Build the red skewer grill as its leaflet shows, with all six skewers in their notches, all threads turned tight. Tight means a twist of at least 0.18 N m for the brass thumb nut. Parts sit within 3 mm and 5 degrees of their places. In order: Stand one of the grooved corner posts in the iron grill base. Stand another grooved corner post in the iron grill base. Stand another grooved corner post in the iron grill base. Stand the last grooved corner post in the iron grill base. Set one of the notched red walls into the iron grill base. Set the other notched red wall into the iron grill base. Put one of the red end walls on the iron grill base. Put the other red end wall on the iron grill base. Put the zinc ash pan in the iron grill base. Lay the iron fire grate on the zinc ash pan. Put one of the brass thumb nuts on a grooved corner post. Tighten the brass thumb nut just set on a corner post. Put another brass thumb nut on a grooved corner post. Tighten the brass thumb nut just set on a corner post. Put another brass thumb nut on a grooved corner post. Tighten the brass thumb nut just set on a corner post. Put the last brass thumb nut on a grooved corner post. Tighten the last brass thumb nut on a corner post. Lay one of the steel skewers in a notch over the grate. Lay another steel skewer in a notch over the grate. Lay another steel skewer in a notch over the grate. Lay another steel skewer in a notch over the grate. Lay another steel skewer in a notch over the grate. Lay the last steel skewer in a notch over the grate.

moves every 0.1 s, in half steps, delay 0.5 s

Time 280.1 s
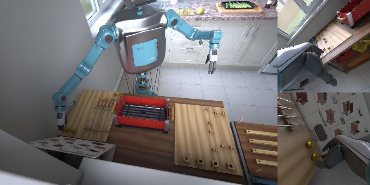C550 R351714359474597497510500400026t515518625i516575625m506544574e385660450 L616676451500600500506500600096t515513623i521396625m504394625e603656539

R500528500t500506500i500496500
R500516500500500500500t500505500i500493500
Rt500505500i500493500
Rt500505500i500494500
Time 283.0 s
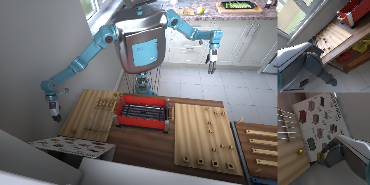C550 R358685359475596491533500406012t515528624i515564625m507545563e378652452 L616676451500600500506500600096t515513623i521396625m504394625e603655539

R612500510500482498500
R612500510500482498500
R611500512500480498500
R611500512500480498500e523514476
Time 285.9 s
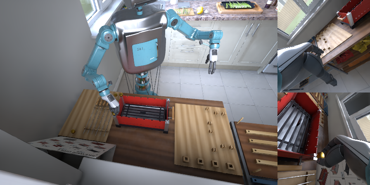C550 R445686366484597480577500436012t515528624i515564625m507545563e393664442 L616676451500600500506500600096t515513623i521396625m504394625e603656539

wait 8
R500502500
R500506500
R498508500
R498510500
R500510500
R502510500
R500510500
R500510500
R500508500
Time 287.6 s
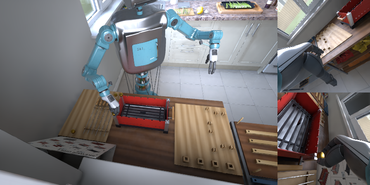C550 R445687366484597480577500436012t515528624i515564625m507545563e393664443 L616676451500600500506500600096t515513623i521396625m504394625e603656539

hold
hold
hold
hold
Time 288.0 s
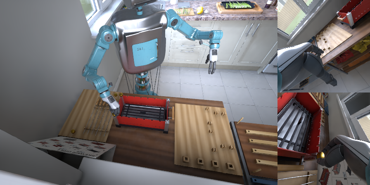C550 R445689366484597480577500436012t516528624i515564625m507545563e393665444 L616676451500600500506500600096t515513623i521396625m504394625e603656539

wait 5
Rt501507499i501493499
Rt500502500i500498500
R500498500504500498500t500499500i500501500
R498500500507500495500t500498500i500501500
R498500498513500489500t500498500i500502500
R498500498518500486500t500498500i500502500
R496500496520500486500t500494500i500507500m500499503
R496500496518500486500m500499507
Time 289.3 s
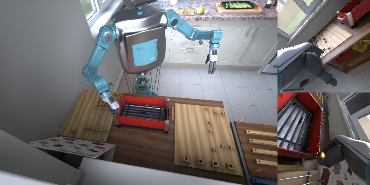C550 R445690366484597480577500436013t516527624i515565626m507545563e393665444 L616676451500600500506500600096t515513623i521396625m504394625e603656539

R498500498515500488500t500495500m500498507
R500502502511500491500m500499507
R508500519m500500505
R515500534
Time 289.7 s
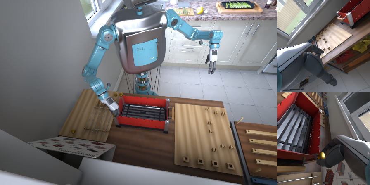C550 R445690366492599490577500436016t515525624i515568626m507545563e394664442 L616676451500600500506500600096t515513623i521396625m504394625e603656539

R497500530
R475500511m499500501
R473500489
R481500474
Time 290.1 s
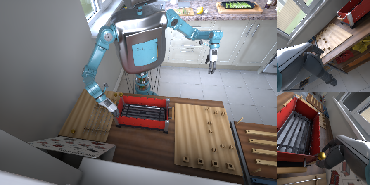C550 R445690366500600500577500436023t515520624i515574626m507543571e394663440 L616676451500600500506500600096t515513623i521396625m504394625e603656539

R473500473
R463502486i499496499
R459502508i499493499
R468500519i500490499
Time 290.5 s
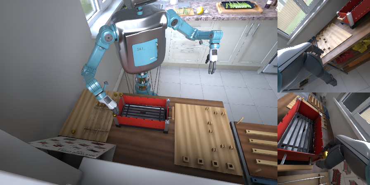C550 R444690371500600500577500437025t515519624i515575626m506543574e392664444 L616676451500600500506500600096t515513623i521396625m504394625e603656539

R503500490i502487499e509502487
R540502464i503487499e535506453
R561502494i502492499
R558500542i501497500
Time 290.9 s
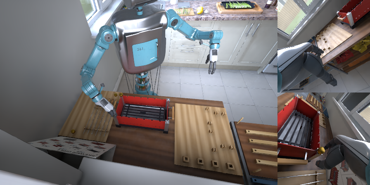C550 R438690367500600500577500436028t515519624i514582626m506543574e391662443 L616676451500600500506500600096t515513623i521396625m504394625e603656539

R523500549i500502500
R484500522i500503500
R473500489i499504501
R479500472
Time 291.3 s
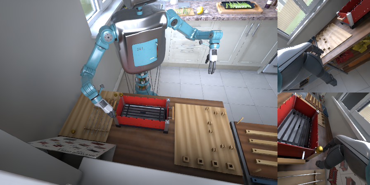C550 R440690364500600500577500436023t515519624i515571625m506543574e392662441 L616676451500600500506500600096t515513623i521396625m504394625e603656539

R473500473i498500500
R463502486
R459502508i499493499
R468500517i500490499
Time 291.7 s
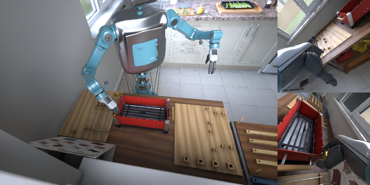C550 R444690371500600500577500437024t515519624i516573625m506543574e392664444 L616676452500600500506500600096t515513623i521396625m504394625e603656539

R503500490i502487499
R540500464i503487499
R561500494i502491499
R558500542i501497500
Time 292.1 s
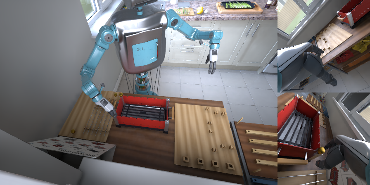C550 R439690367500600500577500437028t515519624i514582626m506543574e391662443 L616677451500600500506500600096t515513623i521396625m504394625e603656539

R521500548i500502501
R484500520i500503501e492502521
R475500489i500503500
R479502474i499502500
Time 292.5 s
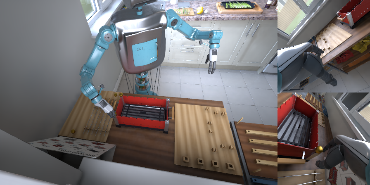C550 R441690364500600500577500436023t515519624i515571625m506543574e391661441 L616676451500600500506500600096t515513623i521396625m504394625e603656539

R471500473
R461500484
R459500506i499493499
R470500519i500489499
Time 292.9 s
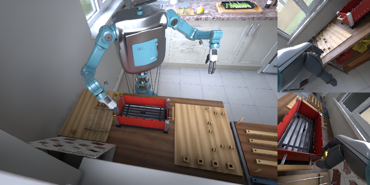C550 R444690371500600500577500437024t515519624i516574626m506543574e391663444 L616676452500600500506500600096t515513623i521396625m504394625e603655539

R512500497i502487499
R554502467i503486499
R554502469i502491499
hold
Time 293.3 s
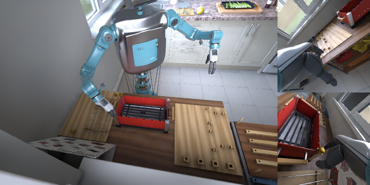C550 R438690367500600500577500436029t515519624i514583626m506543574e391662443 L616677451500600500506500600096t515513623i521396625m504394625e603655539

R502498498i500502501
Ri500505501
hold
Ri500503500
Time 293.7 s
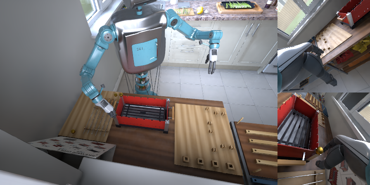C550 R442690364500600500577500436023t515519624i515571625m506543574e391661441 L616676451500600500506500600096t515513623i521396625m504394625e603655539

hold
R512500521
R527500547
R515500548
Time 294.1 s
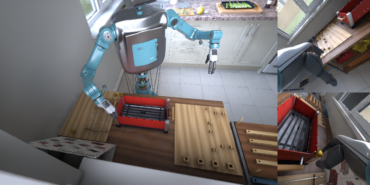C550 R443690363500600500577500436023t515519624i516571625m506543574e393662438 L616676452500600500506500600096t515513623i521396625m504394625e603655539

R485500525
R472500497
R478502476
R475500471i499499500
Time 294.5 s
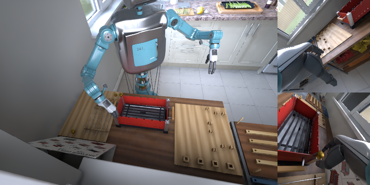C550 R444690365500600500577500436024t515519624i516574625m506543574e393662439 L616676451500600500506500600096t515513623i521396625m504394625e603655539

R466500480e496496496
R460500502i498494500
R464500520i499491499
R492500501i501487499
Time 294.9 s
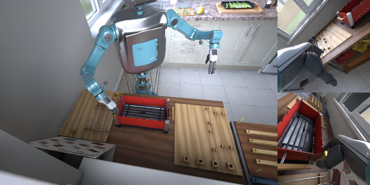C550 R443690370500600500577500437025t515519624i517576625m506543574e390662444 L616676452500600500506500600096t515513623i521396625m504394625e603655539

R530502465i503486499
R556502480i502490499
R563500531i501496500
R535498552i500502500
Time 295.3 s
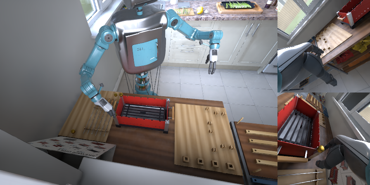C550 R437690367500600500577500436029t515519624i513583626m506543574e390661443 L616677451500600500506500600096t515513623i521396625m504394625e603656539

R493498531i500503501
R474500497i500504501
R478502476
R475500471i499500500
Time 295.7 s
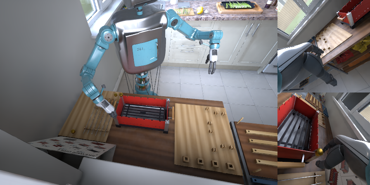C550 R443690365500600500577500436022t515519624i515570625m506543574e392661440 L616677451500600500506500600096t515513623i521396625m504394625e603656539

R464500480i498497499
R460500500i499494499
R464500518i500490499
R492500501i501487499
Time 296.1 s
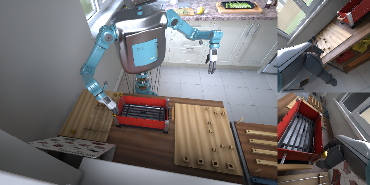C550 R443690370500600500577500437025t515519624i516576626m506543574e390662444 L616676452500600500506500600096t515513623i521396625m504394625e603656539

R528500465i503486499
R556500480i502490499
R563500531e522520504
R535500550i500502500
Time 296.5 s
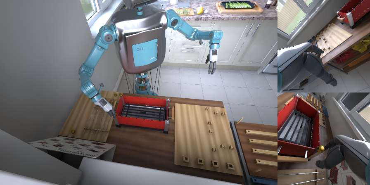C550 R437690367500600500577500436029t515519624i513583626m506543574e389661443 L616676451500600500506500600096t515513623i521396625m504394625e603656539

R493498531
R474500497i500504501
R478502476
R473500471i499501500
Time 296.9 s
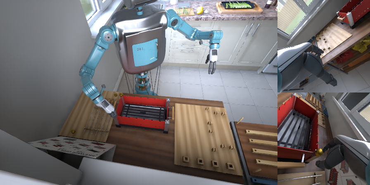C550 R443690365500600500577501436022t515519624i515570625m506543574e391661439 L616677451500600500506500600096t515513623i521396625m504394625e603656539

R464500480
R460500500i499494499
R464500518i499490500
R490500501i501487500
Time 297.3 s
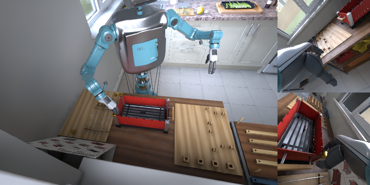C550 R443690370500600500577500437025t515519624i516575625m506543574e390662444 L616676452500600500506500600096t515513623i521396625m504394625e603655539

R528500465i503485500
R556502480i502489499
R563500531i501494499
R535498550i500502500
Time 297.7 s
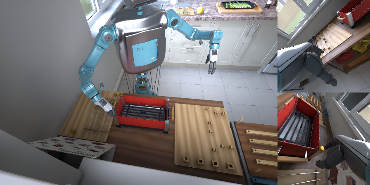C550 R437690367500600499577500436029t515519624i513584625m506543574e389660443 L616676451500600500506500600096t515513623i521396625m504394625e603655539

R493498531i500503500
R474500497i500505500
R478502476
R475500471
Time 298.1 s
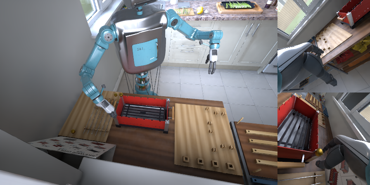C550 R443690365500600500577500436022t515519624i515570625m506543574e391660439 L616677451500600500506500600096t515513623i521396625m504394625e603655539

R464500480i498497500
R460498500i498494500
R462498518i499490500
R498500504i501487499
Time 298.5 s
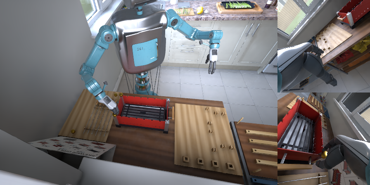C550 R443690370500600500577500437025t515519624i517576625m506543574e389661444 L616676452500600500506500600096t515513623i521396625m504394625e603655539

R545502473i503485499e534510459
R556502466i502489499
R534500483
R506498497i500501500
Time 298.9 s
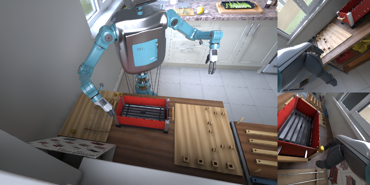C550 R437690367500600500577500436029t515519624i513583626m506543574e388660443 L616676451500600500506500600096t515513623i521396625m504394625e603655539

Ri500505500
Ri500505501
hold
hold
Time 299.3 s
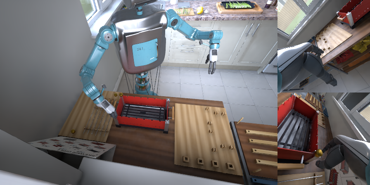C550 R443690363500600500577500436022t515519624i515569625m506543574e391661439 L616677451500600500506500600096t515513623i521396625m504394625e603655539

R515500530500490500500
R525500553500480500500
R504500543500476500500
R475500511500476500500
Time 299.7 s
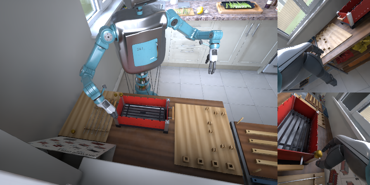C550 R443690363500600500577500436024t515519624i515573625m506543574e392661438 L616676451500600500506500600096t515513623i521396625m504394625e603655539

R472500483500476500500
R481500468502476500500
R478500465500478500500
R467500472500478500500i499495499
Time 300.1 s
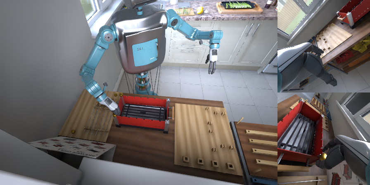C550 R446690370500600500583500444024t515519624i515574626m506543574e391661440 L616676451500600500506500600096t515513623i521396625m504394625e603655539

R459500490500478500500i499493499
R464500498500476502500i499489498
R507500487500476502500i501486498
R553500475502476502500i503486499
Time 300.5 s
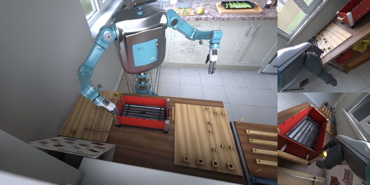C550 R442690367500600500591500460027t515519624i516579626m506543574e389658438 L616677452500600500506500600096t515513623i521396625m504394625e603655539

R559500498502484500500i502491499
R535498528i501497500
R511500529i500503501
R503500512i500505501
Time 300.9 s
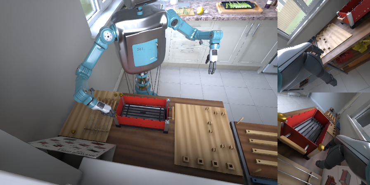C550 R435690364500600499596500473028t515519624i513582625m506543574e389655434 L616676451500600500506500600096t515513623i521396625m504394625e603655539

hold
Rt500503500i500499500
Rt500505500i500496500
Rt500505500
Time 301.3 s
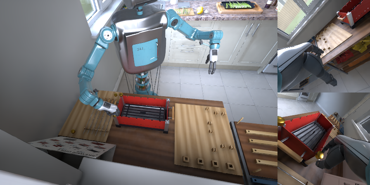C550 R444690365500600500599500484022t515519624i516569624m506543574e394655429 L616676451500600500506500600096t515513623i521396625m504394625e603655539

Rt499505500i499497500
Ri499497500
Rt500504500i500497500
Rt500499500i500496500
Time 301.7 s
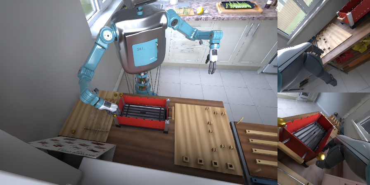C550 R445690366500600500599500484022t515521624i516572625m506543574e393656430 L616676451500600500506500600096t515513623i521396625m504394625e603655539

Ri500496500
Ri500496500
Rt501512497i501490497m500501499
Rt502524493i503480493m501500497
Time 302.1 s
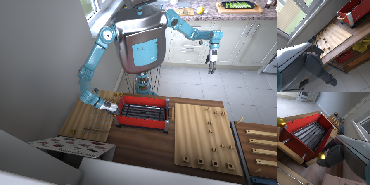C550 R445690366500600500599500484015t515526624i515569625m506543574e393656430 L616676451500600500506500600096t515513623i521396625m504394625e603655539

Rt504533488i505471487
Rm500500497
R500498500t503531488i505471487m500500497
Rm500500497
Rm500500497
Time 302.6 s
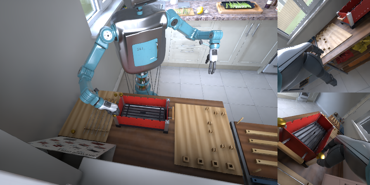C550 R445690366500600500599500484012t515527624i515565625m506543573e393656430 L616676451500600500506500600096t515513623i521396625m504394625e603655539

hold
Rm500500497
hold
Rm500500497
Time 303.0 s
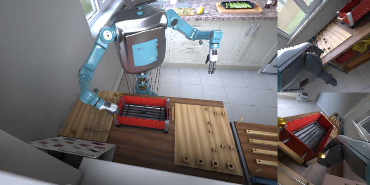C550 R445690366500600500599500484010t515529624i515564625m506543570e393656430 L616676451500600500506500600096t515513623i521396625m504394625e603655539

hold
hold
R500498500500516500500m500501499
R500498500500532500500
R500498500500538500500
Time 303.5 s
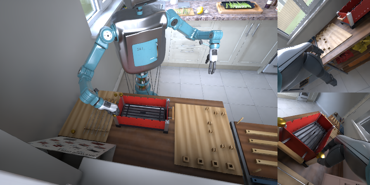C550 R445690365500600500599500483010t515529624i516565625m507543565e393656430 L616676451500600500506500600096t515513623i521396625m504394625e603655539

R500498500498538500500
R500496500498540500500t508530488m500501500
R500496498500540500500e500516522
R500496498500540500500
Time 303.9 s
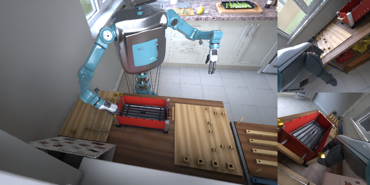C550 R445690366500600500597500476010t514529624i517565625m506544563e393656431 L616676451500600500506500600096t515513623i521396625m504394625e603655539

R500496500498538500500
R500496500498536500500
R500496498500534500500t510530488
R500496498500532500500
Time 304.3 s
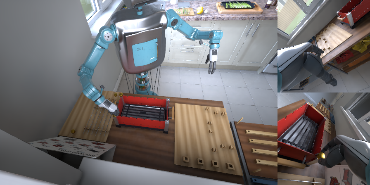C550 R445690366500600500586500450010t511529624i517564625m506545563e390658436 L616676451500600500506500600096t515513623i521396625m504394625e603655539

R500496500500530500500
R500496500500522500500t512531488i503472488
R498496500498516500500
R498496500498512500500
